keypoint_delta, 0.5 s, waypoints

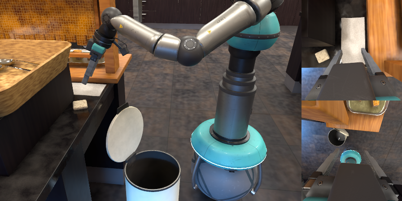R -51 186 1031, 0 100 0, 11 0 99, 80. L -228 343 827, -45 89 3, 5 0 100, 62. Camera 1116, 0 47 88, 100 0 0

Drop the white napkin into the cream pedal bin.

R500500500 L478545502497499497499498497
